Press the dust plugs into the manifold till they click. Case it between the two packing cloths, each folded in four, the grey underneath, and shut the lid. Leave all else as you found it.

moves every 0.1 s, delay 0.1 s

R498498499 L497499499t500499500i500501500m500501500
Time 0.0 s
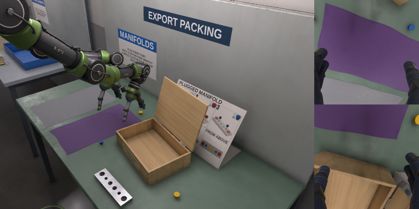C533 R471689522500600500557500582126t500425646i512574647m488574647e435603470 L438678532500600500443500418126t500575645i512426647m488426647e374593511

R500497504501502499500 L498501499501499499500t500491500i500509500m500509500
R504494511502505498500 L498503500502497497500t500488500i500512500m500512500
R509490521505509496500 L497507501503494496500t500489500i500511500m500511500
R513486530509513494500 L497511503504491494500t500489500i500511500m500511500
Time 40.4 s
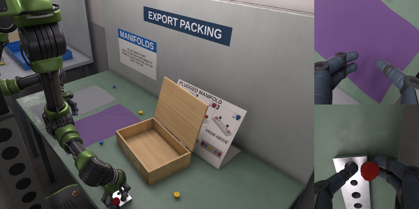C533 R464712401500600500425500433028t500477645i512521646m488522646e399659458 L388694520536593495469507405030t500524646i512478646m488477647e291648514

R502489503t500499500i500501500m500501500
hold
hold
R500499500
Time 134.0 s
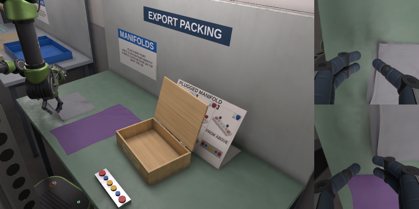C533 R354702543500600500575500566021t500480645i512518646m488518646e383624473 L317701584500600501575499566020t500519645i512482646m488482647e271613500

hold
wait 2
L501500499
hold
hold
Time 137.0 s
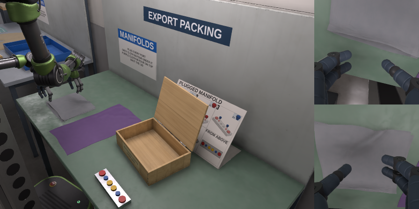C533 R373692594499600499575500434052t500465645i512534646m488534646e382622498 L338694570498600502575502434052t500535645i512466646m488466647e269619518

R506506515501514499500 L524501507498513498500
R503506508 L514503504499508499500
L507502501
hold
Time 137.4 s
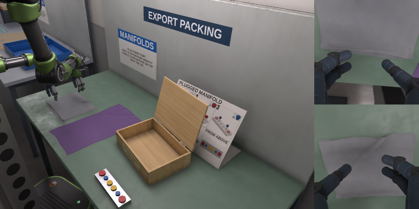C533 R375694598500600500566500425052t500465645i512534646m488534646e382621500 L345694572499600500567500425052t500535645i512466646m488466647e274621524

R500500499
hold
hold
R501512499 L500512499500501500500
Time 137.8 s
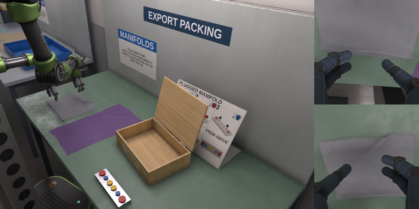C533 R375694598500600500566500425052t500465645i512534646m488534646e382621500 L345694571499600500566500425052t500535645i512466646m488466647e274621524

R502525499500501500500 L500525498
R503536499 L500536498
R503540499 L500540498
R503539499 L499539498
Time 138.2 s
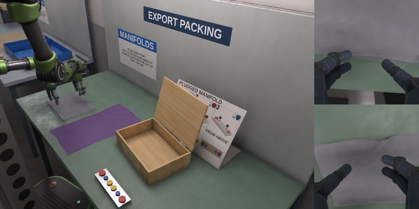C533 R376704598500600500566500425052t500465645i512534646m488534646e383621503 L345704571499600500566500425052t500535645i512466646m488466647e276622526

R502535499 L499535498
R501529500 L499529498
R501523499 L499523497
R500514499 L499514498
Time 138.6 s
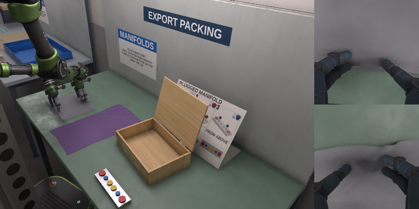C533 R376715599500600500566500425052t500465645i512534646m488534646e383619509 L345715571499600500566500425052t500535645i512466646m488466647e278623529

hold
hold
L499502499500500499500
hold
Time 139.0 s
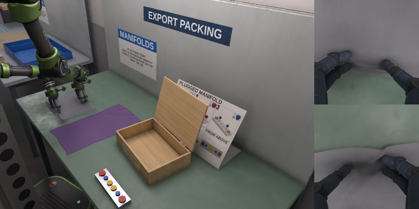C533 R377716599500600500566500425052t500465645i512534646m488534646e383619510 L345716571500600500566500425052t500535645i512466646m488466646e278623529

hold
Ri500501501 Lm500499501
Rt500505500i500496500m500495500 L500502499t500495500i500504501m500504501
R499501498
Ri500495500 L501501500t500495500i500505500
Rt500504500i500496500m500495500 Lt500495500i500505500m500505500
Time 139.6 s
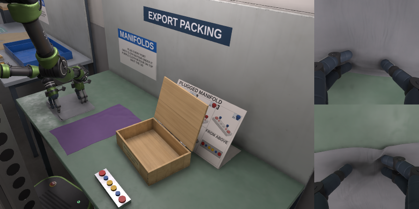C533 R376716599501600500566500425047t500468645i512532646m488531646e383619510 L345716571500600500566501425047t500532645i512468647m488468646e278623529

Rt500504500i500496500 Lt500495500i500505500m500505500
Rt500504500i500496500m500496500 Lt500495500i500505500m500505500
Rt500504500i500496500m500496500 Lt500495500i500505500m500504500
Rt500504500i500496500m500496500 Lt500495500i500505500m500504500
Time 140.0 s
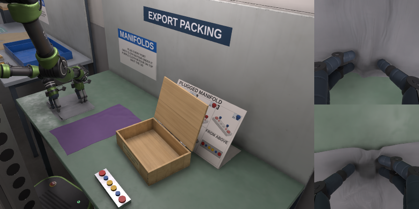C533 R376716599500600500566500425038t500472645i512527646m488527646e383619510 L345716571500600500566500425035t500526645i512474646m488473646e279623529

Rt500504500m500496500 Lt500495500i500505500m500504500
Rt500504500i500496500m500496500 Lt500495500i500504500m500504500
Rt500504501i500496501m500496501 Lt500495500i500504500m500504501
Rt500504501m500496501 Lt500495500i500504500
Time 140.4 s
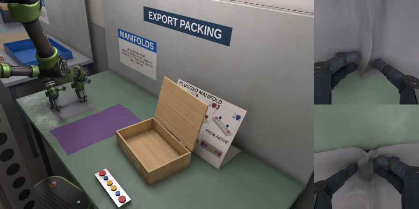C533 R376716599500600500566500425029t500476645i512523646m488523646e383619510 L345716571500600500566500425025t500520645i512479646m488477646e279623529

Rt500504500i500496500m500496500 Lt500495500i500504501m500503501
Rt500505500i500495500m500495500 Lt500495500i500504500m500504500
Rt500506500i500495500m500495500 Lt500495500i500504500m500504500
Ri500496500m500495500 Lt500495500i500505500m500504500
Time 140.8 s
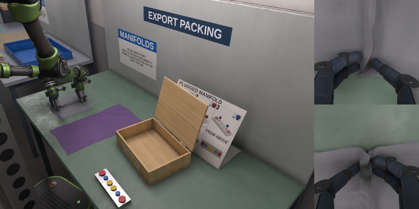C533 R376716599500600500566500425020t500481645i512519646m488518647e383619510 L345716571500600500566500425015t500514646i512483646m488481646e279623529

Rt500505500i500496500m500495500 Lt500495500m500504501
Rt500505500i500495500m500495500 Lt500494499i500505500
Rt500505500m500495500 Lt500494499i500505500m500504500
Rt500505500i500496500m500495500 Lt500494500i500505500m500505500
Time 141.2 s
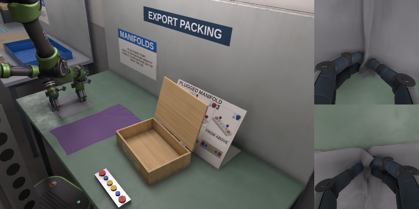C533 R376716599500600500566500425011t500486646i512515646m488514647e383619509 L345716571500600500566500425008t500510646i512486647m488485646e279623529

Rt500505500i500495500m500495500 Li500505500
Rt500505500m500495500 Lt500495500i500505500m500504500
Rt500505500i500495500m500495500 Lt500499499i500506500m500505500
Rt500501500i500494500m500494500 Li500504499m500506500
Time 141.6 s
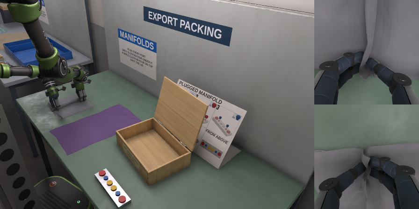C533 R376716599500600500566500425003t500491646i512511647m488509647e383619509 L345716571500600500566500425001t500507647i512489647m488488647e279623529

Rt500501499m500498499 Li500502499
Rt500507497i500495498m500495498 Lm500506499
Rt500517493i500490495m500488495 Lt500493497i500506498m500504498
R499501498t500524487i500484491m500482491 L499501498t500484492i500512495m500511495
R500498497t500526485i500481490m500480490 L499497498t500477487i500518491m500516492
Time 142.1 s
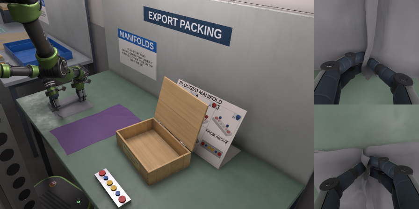C533 R376716599500600500566500425001t500491646i512510647m488509647e383619509 L345716571500600500566500425000t500508646i512492647m488491647e279623529

R500491497 L499490499t500476486i500519491m500518492
R500481498i500481491 L499480499m500517492
R500476499 L499477498
R500482499 L499483498
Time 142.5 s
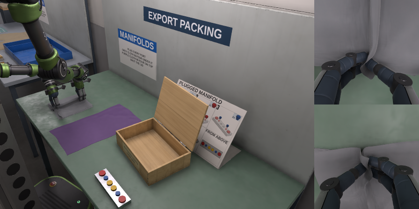C533 R376711598500600500566500425000t500492646i512509647m488509647e383620506 L345711571500600500566500425000t500506645i512493646m488493646e277622528

hold
R500497499
hold
R500499500
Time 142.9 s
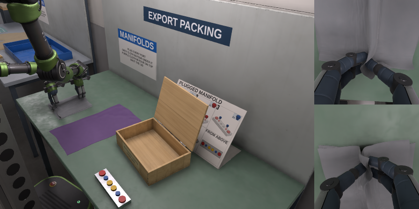C533 R376709598500600500566500425000t500492646i512509647m488509647e383620505 L345709571500600500566500425000t500506645i512493646m488493646e276622527

hold
R500494499 L500494499
R500481499 L500481499
R500466499 L500466499
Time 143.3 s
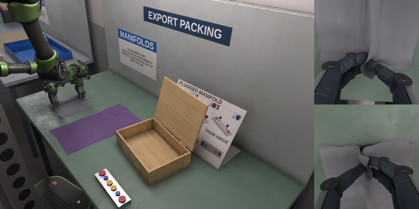C533 R376707598500600500566500425000t500492646i512509647m488509647e383621504 L345707571500600500566500425000t500506645i512493646m488493646e276622527

R500451499 L499451499
R501442496500502501500 L499443497502502501500
R504439490500506501500 L498439495505506502500
R508440482500511502500 L498440493509510504500
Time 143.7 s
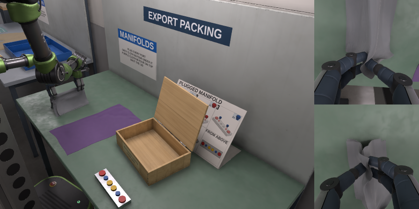C533 R377690597500600501564501423000t500492646i512509647m488509647e383622498 L345690571500600502564502423000t500506645i512493646m488493646e272621524

R511443476500515502500 L498444491513513505500
R512446471500518502500 L498447490515515505500
R512448469500519502500 L498449489516516504500
R511450469500519503500 L498450490517516503500
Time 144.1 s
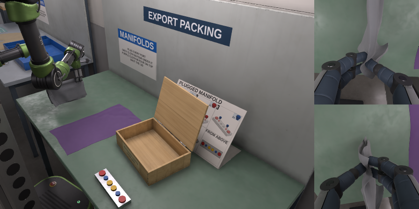C533 R380674590498600501551502414000t500492645i512509647m488509647e382623490 L344674569497599516552515416000t500506645i512493646m488493646e268620524

R510453470500518503500 L499452490516515502500
R509457473500517502500 L499457492515514501500
R507462476500514501500 L500463493513512501500
R506470481500511501500 L500471494510510500500
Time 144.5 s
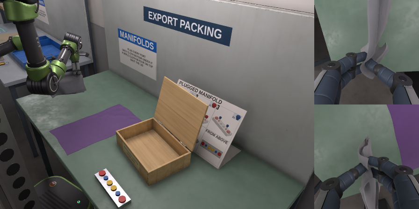C533 R383657580495600503531504405000t500492645i512509647m488508647e381624479 L344657566500593536536534413000t500506644i512493646m488493646e261619527

R503482488500507501500 L500482496506506500500
hold
hold
hold
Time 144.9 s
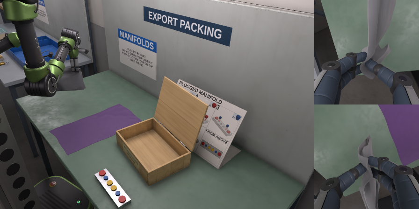C533 R384652577494600503525505403000t500492645i512509647m488508647e381624477 L344652566502591541531538413000t500506644i512493646m488493646e260619529

R500500499
hold
B500499499
B500493493
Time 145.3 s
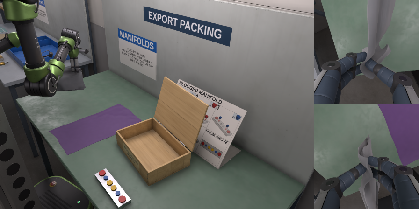C533 R384652577494600503525505403000t500492645i512509647m488508647e381624477 L344652566502591541531538413000t500506644i512493646m488493646e260619529

B500482482
B499471471
B499461461
B498453453
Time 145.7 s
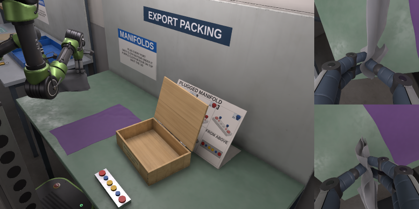C533 R396652569495600503519504402000t500492645i512509646m488508647e386624470 L355653560505592540526538411000t500506644i512493646m488493646e268619528

B498446446
B497441442
B497438439
L497499499 B496438438
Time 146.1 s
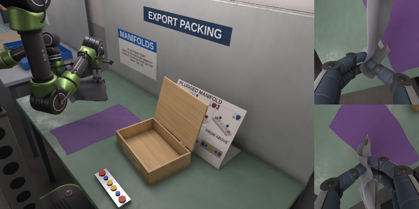C533 R432652535495600504499504400000t500493645i512509646m488508647e404624439 L391652534512591539508538408000t500506644i512494646m488493646e300619520

B497440439
B497443442
B497448447
Rt500524487 B498455455
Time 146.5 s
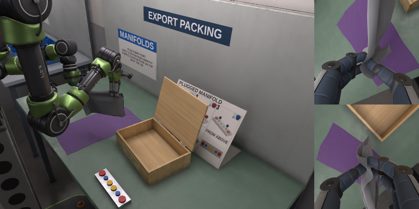C533 R458652499496600506482505402000t500493645i512509646m488508647e413624410 L417652505519591536491538408000t500506644i512494646m488493646e325619508

B499464464
B500474473
B500485484
hold
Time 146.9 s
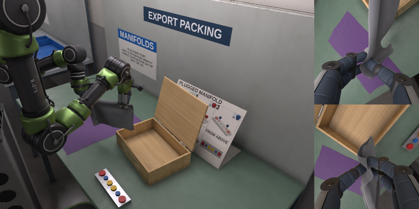C533 R468652480496600506473505404000t500493645i512509646m488508647e415624397 L428652490522591535484538409000t500506644i512494646m488493646e335619502

hold
R498499502
hold
hold
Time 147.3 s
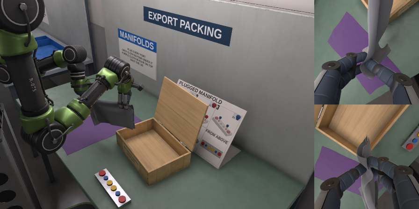C533 R468652482497600505473504404000t500493645i512509646m488508647e415624396 L427652492522591534483538409000t500506644i512494646m488493646e337619501

hold
hold
hold
hold
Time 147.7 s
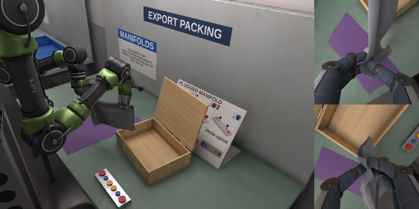C533 R468652480497600506473505404000t500493645i512509646m488508647e415624395 L428652490522591534483538409000t500506644i512494646m488493646e337619501

hold
hold
hold
hold
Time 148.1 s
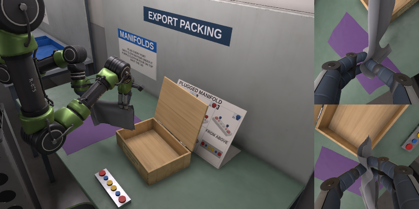C533 R468652481497600506473504404000t500493645i512509646m488508647e415624395 L428652491522591534483538409000t500506644i512494646m488493646e337619501

R499500485502504501500 L501500495500504498500
R498500471503508501500 L503500491500509497500
R499501455505512502500 L509500485499514495500
R502501446506515502500 L516501481499517494500
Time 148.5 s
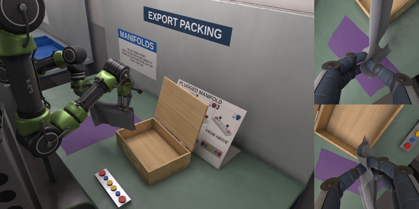C533 R468653476496600508468506405000t500493645i512509646m488508647e413624392 L429652489526591533479538410000t500506644i512494646m488493646e336619501

R509506442506518501500 L526506477499519496500
R515513443505520500500 L534513476500521498500
R516522446502521499500 L536522475501522501500
R512530449500522499500 L534530476502522502500
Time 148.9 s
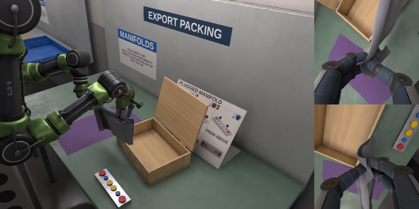C533 R472656455498599516447512416000t500493645i512509646m488508647e395620382 L439656481536590524458539418000t500506644i512494646m488493646e345621501

R507535452498522499500 L530534477502522503500
R503536456498521498500 L526535478502521503500
R504533466498517498500 L524532483502518503500
R508529477498514498500 L524529490501514502500
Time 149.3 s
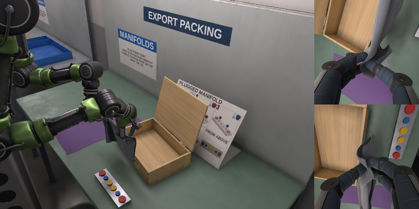C533 R474666442502599515430512429000t500493645i512509647m488508647e386617380 L448666474538591519441539430000t500505644i512494646m488493646e354623500

R516524493499509499500 L527524502501509502500
R524520507 L529520512500505501500
R530519517 L531519518500503501500
R531521520 L531520520500503501500
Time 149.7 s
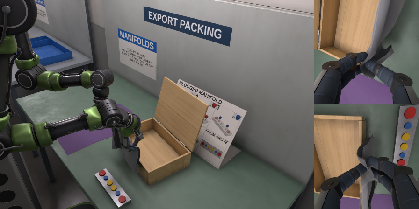C533 R479675439504599513424512436000t500493645i512509646m488508647e385617382 L457675474538591515433539437000t500505644i512494646m488493646e363624497

R530523520 L530523521500503502500
R528524519 L528524520500504503500
R527525518 L527526519500506504500
R527526518 L526526518500507505500
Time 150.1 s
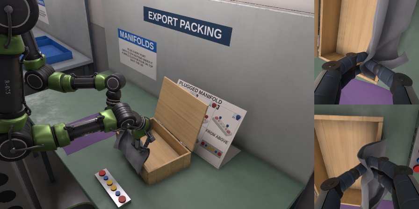C533 R490683446504599513424511436000t500493645i512509647m488508647e396621387 L467682481536592514429537439000t500505644i512494646m488493646e373624495

R526527518 L526527518500506505500
R526528518 L526528518499505504500
R525529517 L525529518499504503500
R524529516 L524529518500504502500
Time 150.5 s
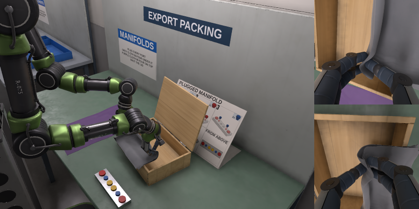C533 R500693452504599513424511436000t500493645i512509646m488508647e410623394 L478693487531594510423532445000t500505644i512494646m488493646e388621495

R523529516 L524529517
R522529515 L523529517
R522529515 L523529516
R521528514 L521528515500500500500
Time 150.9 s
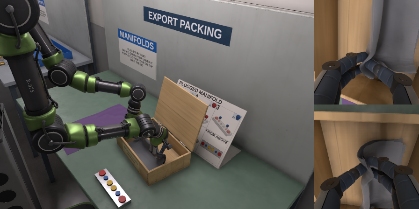C533 R508704458504599513424511436000t500493645i512509647m488508647e420624399 L486704493531595510421531447000t500505644i512494646m488493646e401618496

R518524512 L518524513
R514520509 L515520511
R508512506 L509512507
hold
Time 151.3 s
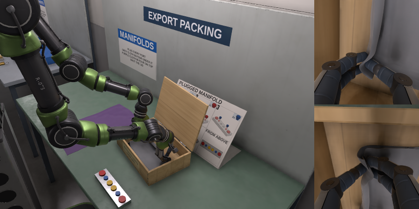C533 R513711461504599513424511436000t500493645i512509647m488508647e427623403 L492711496530595510421531447000t500505644i512494646m488493646e410613497

L500501501
hold
hold
hold
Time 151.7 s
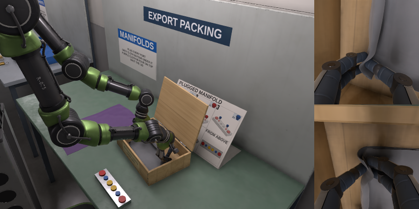C533 R514711461504599513424512436000t500493645i512509646m488508647e429623404 L492711497531595510421531447000t500505644i512494646m488493646e413612498

R500500500
Rt500523487i500482491 Lt500479488i500517492
R500499500t500515491i500489494m500487493 Lt500487493i500510495m500509495
R500498500t500498498i500502499m500502498 L498499500t500504499i500496499m500496499
Rt500486500i500511500m500511499 L499498501t500515501i500487501m500488501
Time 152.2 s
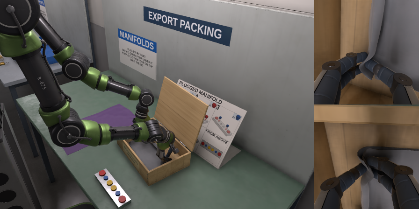C533 R514712461504599513424512436000t500493645i512509646m488508647e429623404 L493711497531595510421531447000t500506644i512494646m488493646e413612498

R501498501t500484501i500513501m500513500 L500498501t500518502i500485501m500486501
R501498502t500486502i500512501m500512501 L502497502i500487501
R502496502t500494500i500505500m500506500 L502496502t500506500i500494500m500495500
R502490502501500501500t500499500m500502500 L502489502t500501500
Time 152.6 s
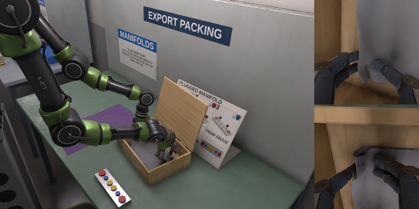C533 R515711462504599513424512436026t500478646i512521647m488521647e430623405 L493711497530595510421531447026t500522646i512479647m488479646e414612498

R502481501503500502500i500499500 L502481502
R500468500504500502500 L500468500i500501500
R497457498504500502500 L497457499
R495449497504500503500 L495449497
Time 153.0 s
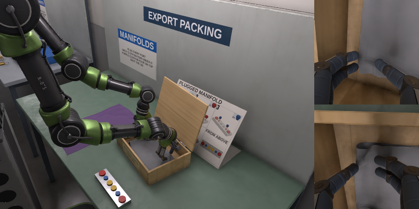C533 R515704462502599516423512437027t500478645i512521647m488522646e427623403 L494704498531595510421531447026t500522646i512479647m488479646e409614498

R494450496504500503500 L494449497
R496463497 L495463498
hold
hold
